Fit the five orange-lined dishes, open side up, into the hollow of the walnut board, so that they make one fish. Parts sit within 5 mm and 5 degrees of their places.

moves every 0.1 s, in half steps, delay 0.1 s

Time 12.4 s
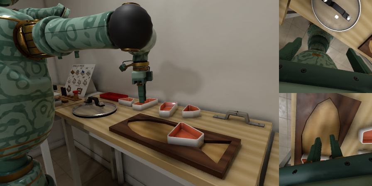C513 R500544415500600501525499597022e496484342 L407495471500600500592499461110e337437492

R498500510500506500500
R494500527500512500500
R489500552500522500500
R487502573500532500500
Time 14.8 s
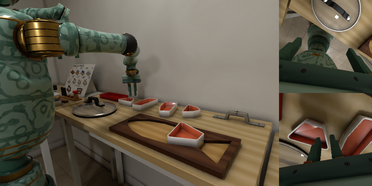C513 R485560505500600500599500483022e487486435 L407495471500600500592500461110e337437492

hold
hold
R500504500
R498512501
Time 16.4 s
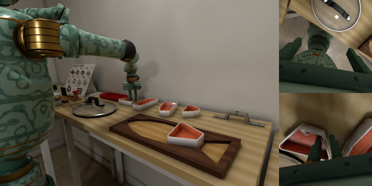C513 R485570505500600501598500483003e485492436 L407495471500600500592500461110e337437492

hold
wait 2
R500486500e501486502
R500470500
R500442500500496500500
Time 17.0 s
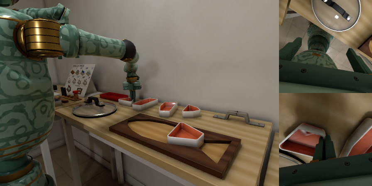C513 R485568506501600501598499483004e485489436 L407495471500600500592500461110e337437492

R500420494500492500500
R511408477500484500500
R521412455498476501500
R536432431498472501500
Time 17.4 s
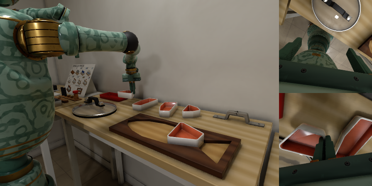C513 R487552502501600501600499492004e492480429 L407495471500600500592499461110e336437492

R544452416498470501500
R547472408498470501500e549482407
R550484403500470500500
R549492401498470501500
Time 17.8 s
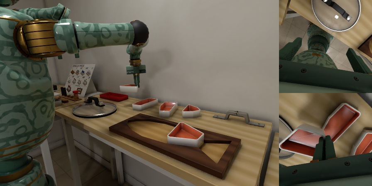C513 R496543485501600501599499514004e502476410 L407495471500600500592499461110e336437492

R551496400498470501500
R552498401498470501500
R550498403498470501500
R550498403500470500500
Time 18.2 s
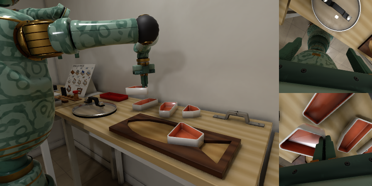C513 R507542464500600501594499535004e507478389 L407495471500600500592499461110e336437492

R549498401500470500500
R549500401498470501500
R550500403498470501500
R550498406500472500500
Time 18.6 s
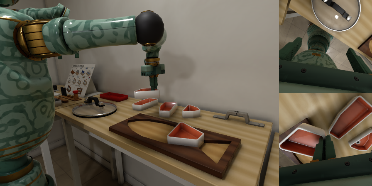C513 R518542443500600501583499555004e506480368 L407495471500600500592499461110e336437492

R550498403499472498500
R549498401497470500500
R549498404498470501500
R549500404500472500500
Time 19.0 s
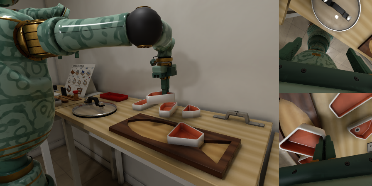C513 R529542422500600501569499572004e501482352 L407495471500600500592499461110e336437492

R549500404500472500500
R549498404500470500500e475514453 Le498500501
R550498403499470498500e474518459
R549504404499470498500
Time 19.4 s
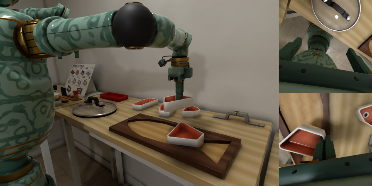C513 R538542404500600501554499584004e497483343 L407495471500600500592499461110e336437492

R547510405497470500500
R547520411500470500500
R544532416500472500500
R533542437499476498500
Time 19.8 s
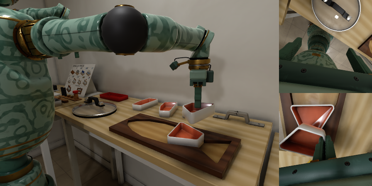C513 R549545383500600501534499594004e492486337 L407495471500600500592499461110e337437492

R521546457499480498500e498518501
R511536479499486498500
R505524493499492498500
R500510500
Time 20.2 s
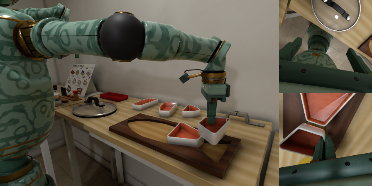C513 R554555373500600501518499598004e492489337 L407495471500600500592500461110e337437492

hold
hold
hold
R502502499
R503508500498500501500
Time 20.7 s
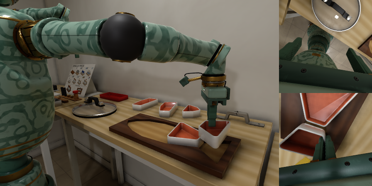C513 R554556373501600501518499598004e492489337 L407495471500600500592500461110e337437492

R501514502
R500520500
R500524500
R500524500
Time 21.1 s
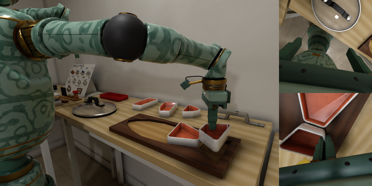C513 R555560373500600500518500598004e493489338 L407495471500600500592500461110e337437492

R500520500
R499516498
R499516498
R499516498
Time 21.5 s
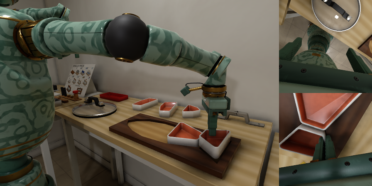C513 R555565373500600500518500598004e494489340 L407495471500600500592500461110e337437492

R498512501
R498508501
R500504500
R499502498
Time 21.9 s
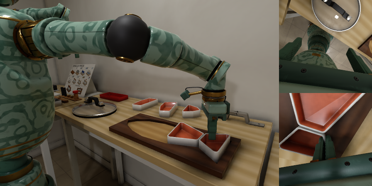C513 R555568373500600500518500598004e494489340 L407495471500600500592500461110e337437492

hold
hold
R499502498500500500518
hold
hold
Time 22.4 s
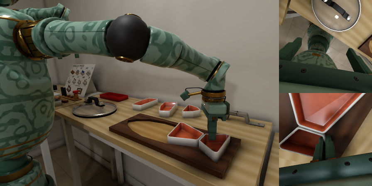C513 R555568373500600500518500598022e494489340 L407495471500600500592500461110e337437492

hold
R500492500
R500480500
R498460504
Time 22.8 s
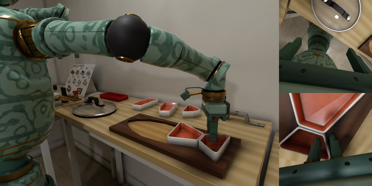C513 R555566373500600500518500598022e494489340 L407495471500600500592500461110e337437492

R498434510500498500500
R499424530e500498500
R500432561500498500500
R501448587
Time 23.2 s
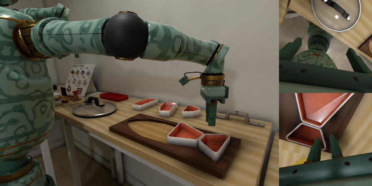C513 R555552380501600501517499599022e494488340 L407495471500600500592500461110e337437492

R501468598498498501500
R500482603498496501500
R499492605500496500500
R499498608
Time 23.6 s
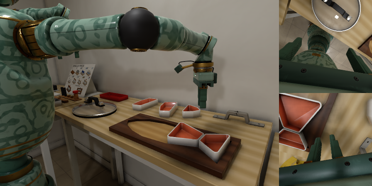C513 R555548399500600500515500599022e500484350 L407495471500600500592500461110e337437492

R500504606502498499500
R500514603
R501526598500498500500
R502536581500498500500
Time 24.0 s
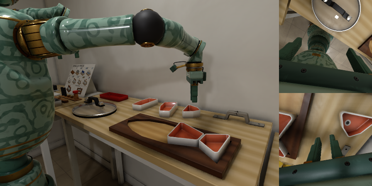C513 R555550422500600500513500599022e506480368 L407495471500600500592500461110e337437492

R500544558502498499500e503504564
R499542533
R501530513502498499500
R500518503
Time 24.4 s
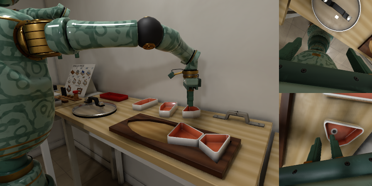C513 R555559434500600500512500599022e507482384 L407495471500600500592500461110e337437492

hold
hold
hold
R502504499
R503512500
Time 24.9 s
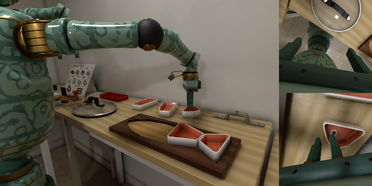C513 R555560434500600501511499599022e507483384 L407495471500600500592500461110e337437492

R501520502502500499500
R500526500
R499526498
R499524498
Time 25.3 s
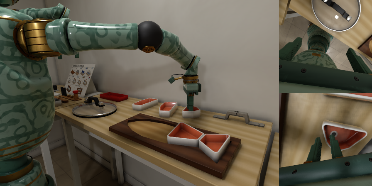C513 R556565434501600501512499599022e507484386 L407495471500600500592500461110e337437492

R500520500
R500516500
R500508500
R499504498
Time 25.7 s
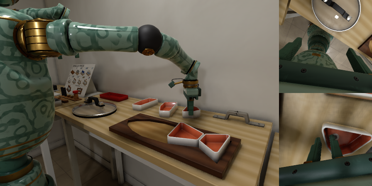C513 R556570434501600501512499599022e507486387 L407495471500600500592500461110e337437492

hold
hold
R500500500500500500478
hold
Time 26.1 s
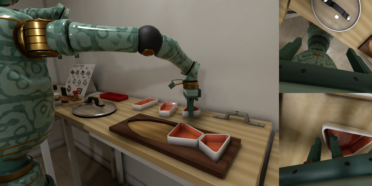C513 R556570434501600501512499599020e507487387 L407495471500600500592500461110e337437492

hold
hold
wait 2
R500486500
R500470500500502500500
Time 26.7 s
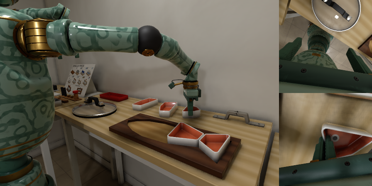C513 R556570434501600501511499599004e507486387 L407495471500600500592500461110e337437492

R497444500500508500500
R494426500500518500500
R490426498500542500500
R482436497500564500500e499470469
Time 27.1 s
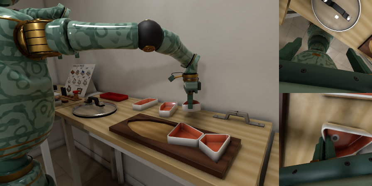C513 R555558434501600501522499598004e507481382 L407495471500600500592500461110e337437492

R469446498500576500500e498474464
R458454497500578500500e498484462
R448464495500578500500e496492456
R442472495500576500500e496496456
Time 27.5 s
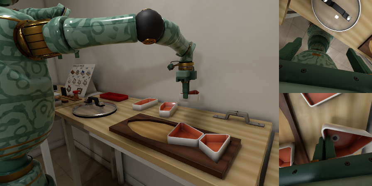C513 R548547433502600500571498571004e507477373 L407495471500600500592500461110e337437492

R438480493501576502500
R437486494501578502500
R435490496500578500500
R434492494500576500500
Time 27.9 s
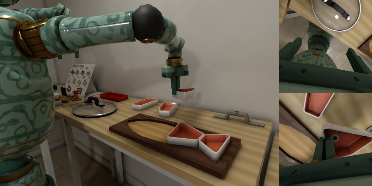C513 R537543432502600500596498527004e506478367 L407495471500600500592500461110e337437492

R435496493501578502500
R435498493501578502500
R435502493500578500500
R434504494500578500500
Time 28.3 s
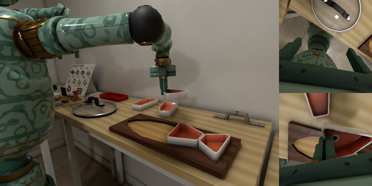C513 R522542431502600500593498464004e504481360 L407495471500600500592500461110e337437492

R435506496501578502500
R434510494501578502500
R437516494501578502500
R441520493500578500500
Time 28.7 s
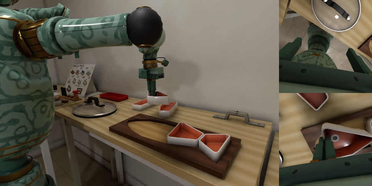C513 R508544430501600500558499418004e503482358 L407495471500600500592500461110e337437492

R447528494500578500500
R454536496501574502500
R468538496501564502500
R482534497500552500500
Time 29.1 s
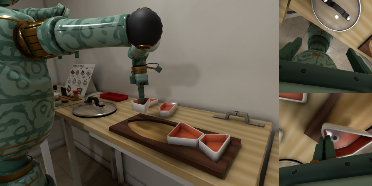C513 R497552429501600500506500400004e503482358 L407495471500600500592500461110e337437492

R490526498500536500500
R496514498500520500500
R499506498500510500500
hold
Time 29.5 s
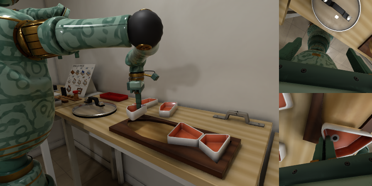C513 R496557429501600500482501402004e504483359 L407495471500600500592500461110e337437492

hold
hold
R498500501
R500506503
R498514501498500501500
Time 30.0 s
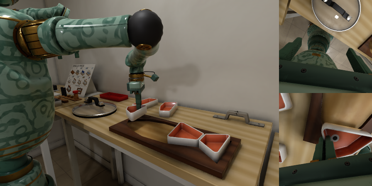C513 R496558429500600501481501402004e504483360 L407495471500600500592500461110e337437492

R498520501
R500522500
R499522498
R499520498
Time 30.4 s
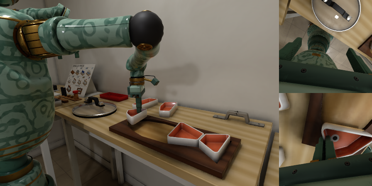C513 R496563430500600500481500402004e504483362 L407495471500600500592500461110e337437492

R499518498
R500516500
R500514500
R499512498
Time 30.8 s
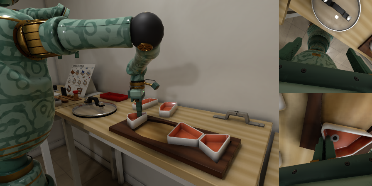C513 R496567430500600500481500402004e505483363 L407495471500600500592500461110e337437492

R499510498
hold
R500502500
hold
hold
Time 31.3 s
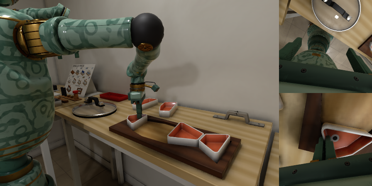C513 R496568430500600500482500402004e505483364 L407495471500600500592499461110e337437492

hold
R499502498500502500518
hold
hold
hold
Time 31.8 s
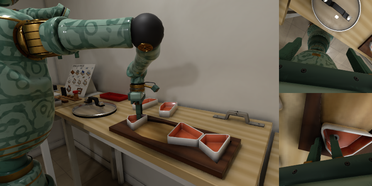C513 R495569430500600500481500402022e505483364 L407495471500600500592500461110e337437492

R500492500
R500480500
R501460502500490500500
R505434506500476500500
